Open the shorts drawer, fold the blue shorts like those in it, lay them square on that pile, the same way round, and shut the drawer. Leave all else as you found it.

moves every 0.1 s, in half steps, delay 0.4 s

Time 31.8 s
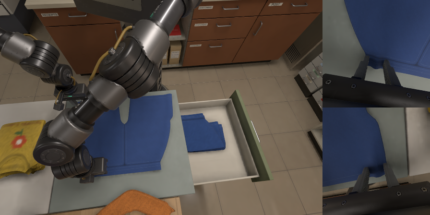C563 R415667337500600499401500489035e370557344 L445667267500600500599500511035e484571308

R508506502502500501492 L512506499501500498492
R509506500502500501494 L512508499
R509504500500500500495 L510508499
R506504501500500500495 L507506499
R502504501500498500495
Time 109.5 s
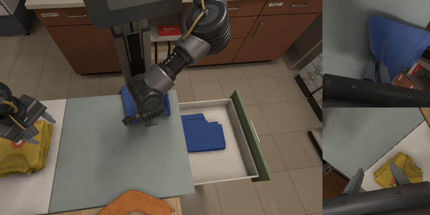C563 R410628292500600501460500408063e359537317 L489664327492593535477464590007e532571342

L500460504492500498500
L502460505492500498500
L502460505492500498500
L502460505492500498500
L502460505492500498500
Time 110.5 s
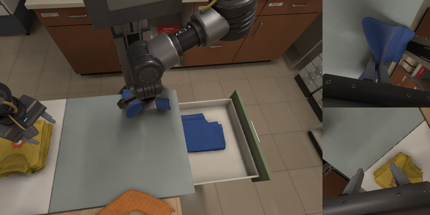C563 R410628292500600501460500408063e359537317 L488646329494597523477476594007e542556342

L502476505
hold
hold
hold
hold
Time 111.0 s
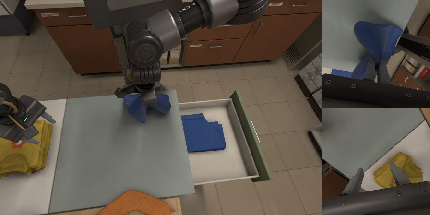C563 R410628292500600501460500408063e359537317 L489638330496598517476483596007e544547343

hold
L500498500498500499500
hold
hold
hold
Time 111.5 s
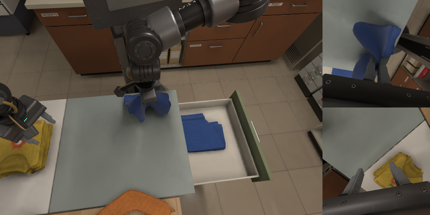C563 R410628292500600501460500408063e359537317 L489638330496598517476482595007e544547343

hold
hold
hold
hold
hold
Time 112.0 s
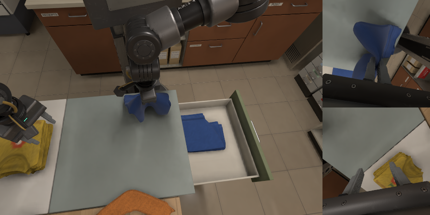C563 R410628292500600501460500408063e359537317 L489637330496599517476483596007e543547343

hold
hold
hold
hold
hold
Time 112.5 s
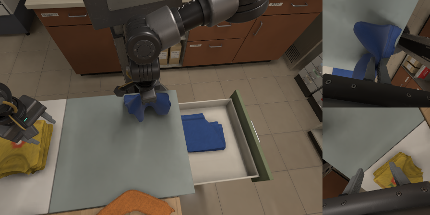C563 R410628292500600501460500408063e359537317 L489637330496599517476483596007e543547343

hold
hold
hold
hold
hold
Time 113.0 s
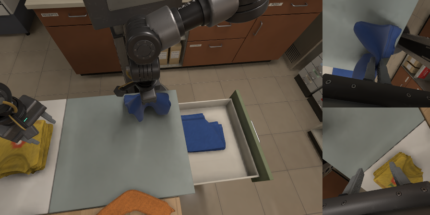C563 R410628292500600501460500408063e359537317 L489637330496599517476483596007e543547343

hold
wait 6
L504476505
L508452507502502501500
L512436507e514442512
L513438509e517434516
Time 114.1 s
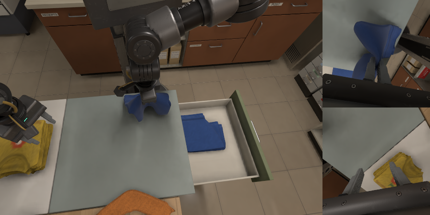C563 R410628292500600501460500408063e359537317 L489637330496599517476483596007e543547343

L517446511e517440516
L518456512502502501500
L521470511
L526480512504502502500
L531488514504502502500
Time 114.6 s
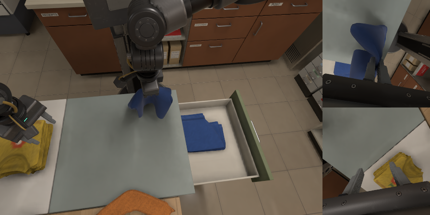C563 R410628292500600501460500408063e360537317 L491625332496598517477482596007e547535345

L534492516504504500500
L540494519
L544494519504502500500
L549494519504502500500
L552496521
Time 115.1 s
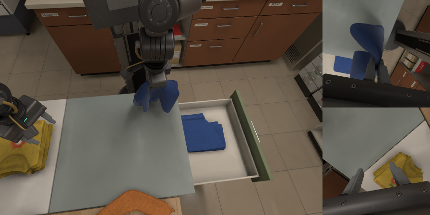C563 R410628292500600501460500408063e360537317 L496621335495598519479480596007e552532347

L556496523504504502500
L557496524504504502500e552490521
L556496526
L556496526504502500500
L555496525504502500500
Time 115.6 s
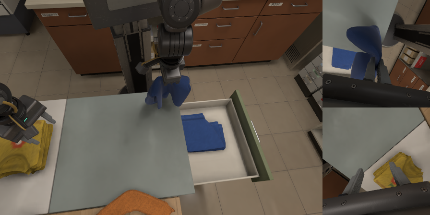C563 R410628292500600501460500408063e359537317 L507620339496597522480478595007e562531349

L555498525504502500500
L552498526504502500500
L549498527504504500500
L546500529504504500500
L544502528504504500500
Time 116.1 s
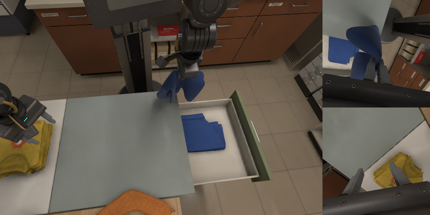C563 R410628292500600501460500408063e359537317 L520619345495597525483475595007e574530355

L543506530506502501500
L543508530506502501500
L542512532506502501500
L539512533504504500500e532504522
L538514534504504500500e530504521
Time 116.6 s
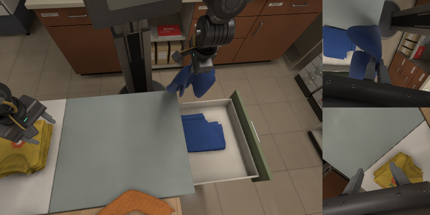C563 R410628292500600501460500408063e359537317 L533619352495596529485471595007e586531361

L538516534504504500500e532508522
L538518534506502501500e532514522
L540522535506502501500e532516522
L537520536506502501500
L536520535506504501500
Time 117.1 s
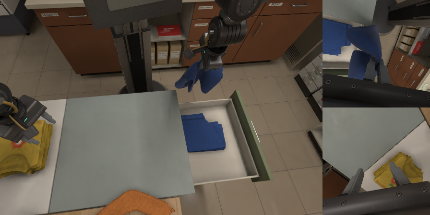C563 R410628292500600501460500408063e359537317 L541622359495595532487468594007e593532365

L523514524
L510506510
hold
hold
hold
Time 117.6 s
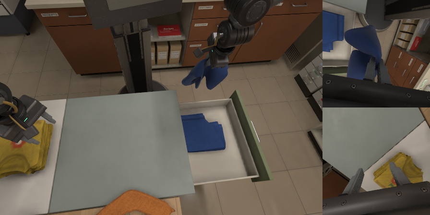C563 R410628292500600501460500408063e360537317 L550627367495593537490463592007e600536370

hold
hold
hold
hold
hold
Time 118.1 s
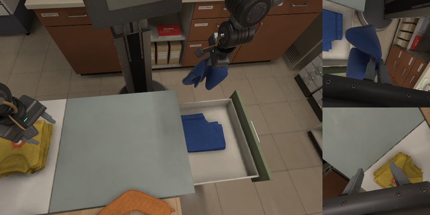C563 R410628292500600501460500408063e360537317 L550628368496593537490463592007e601536371

hold
hold
hold
hold
R500498500e499504502 L499504502e500504500
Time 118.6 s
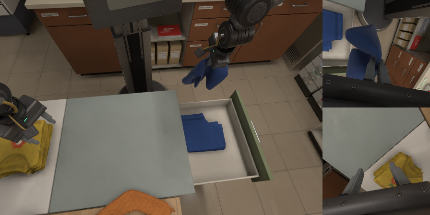C563 R410628292500600501460500408063e360537317 L550628367495593537490463592007e601536371

Re498506504 L499510502e500510500
Re497510505 L500518500e500518500
Re497512505 L500522500e500522500
Re496514507 L500528500e500528500
Re498516508 L500532500e500534500
